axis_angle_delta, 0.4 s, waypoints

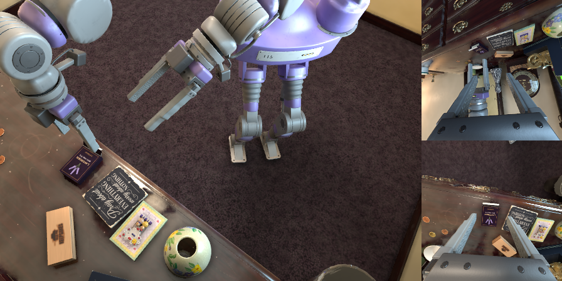R 407 -620 97, 2 -1 -100, 62 79 0, 72. L 412 -473 180, 35 -77 -53, 91 40 1, 66. Camera 730 -405 616, -48 10 -87, 13 99 4

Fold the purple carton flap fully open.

right position: -0.3 0.5 1.2
left position: 0.0 0.0 0.0
